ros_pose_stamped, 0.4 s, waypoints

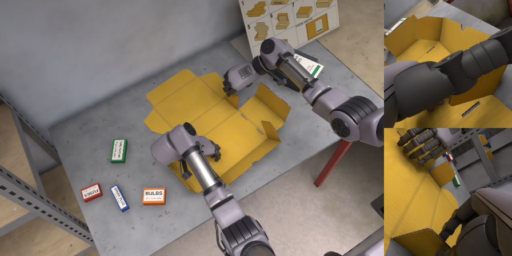R 678 -105 72, 39 17 -90, -1 98 18, 2, tips 15 33 124, 21 57 126, 5 43 74, -11 40 66, -27 38 59. L 518 109 17, -3 0 -100, -2 100 0, 58, tips 123 -11 37, 24 -85 125, 5 -83 124, -14 -81 122, -37 -92 108. Base. Camera 115 309 1028, 46 -20 -86, -52 -85 -8
right_pose: {position: {x: 0.6783, y: -0.1049, z: 0.0724}, orientation: {x: 0.011, y: 0.976, z: 0.089, w: 0.199}}
right_gripper: {position: 0.0020}
right_thumb: {thumb_x: 0.0149, thumb_y: 0.0330, thumb_z: 0.1240}
right_index: {index_x: 0.0213, index_y: 0.0568, index_z: 0.1258}
right_middle: {middle_x: 0.0050, middle_y: 0.0431, middle_z: 0.0740}
right_ring: {ring_x: -0.0113, ring_y: 0.0400, ring_z: 0.0655}
right_little: {little_x: -0.0270, little_y: 0.0376, little_z: 0.0595}
left_pose: {position: {x: 0.5180, y: 0.1087, z: 0.0165}, orientation: {x: 0.010, y: -1.000, z: 0.001, w: 0.014}}
left_gripper: {position: 0.0580}
left_thumb: {thumb_x: 0.1233, thumb_y: -0.0110, thumb_z: 0.0374}
left_index: {index_x: 0.0240, index_y: -0.0852, index_z: 0.1253}
left_middle: {middle_x: 0.0050, middle_y: -0.0830, middle_z: 0.1242}
left_ring: {ring_x: -0.0138, ring_y: -0.0810, ring_z: 0.1217}
left_little: {little_x: -0.0374, little_y: -0.0915, little_z: 0.1082}
base: {forward: 0.0000, left: 0.0000, turn_left: 0.000}

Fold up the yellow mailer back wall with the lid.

right_pose: {position: {x: 0.6750, y: -0.1042, z: 0.0734}, orientation: {x: 0.008, y: 0.976, z: 0.090, w: 0.196}}
right_gripper: {position: 0.0006}
right_thumb: {thumb_x: 0.0149, thumb_y: 0.0409, thumb_z: 0.1248}
right_index: {index_x: 0.0202, index_y: 0.0501, index_z: 0.1258}
right_middle: {middle_x: 0.0050, middle_y: 0.0431, middle_z: 0.0741}
right_ring: {ring_x: -0.0115, ring_y: 0.0404, ring_z: 0.0651}
right_little: {little_x: -0.0272, little_y: 0.0372, little_z: 0.0586}
left_pose: {position: {x: 0.5078, y: 0.1180, z: -0.0012}, orientation: {x: 0.012, y: -0.999, z: -0.027, w: 0.027}}
left_gripper: {position: 0.0431}
left_thumb: {thumb_x: 0.1238, thumb_y: -0.0116, thumb_z: 0.0376}
left_index: {index_x: 0.0227, index_y: -0.0746, index_z: 0.1249}
left_middle: {middle_x: 0.0050, middle_y: -0.0837, middle_z: 0.1272}
left_ring: {ring_x: -0.0142, ring_y: -0.0808, ring_z: 0.1217}
left_little: {little_x: -0.0380, little_y: -0.0920, little_z: 0.1080}
base: {forward: -0.0006, left: 0.0008, turn_left: 0.001}
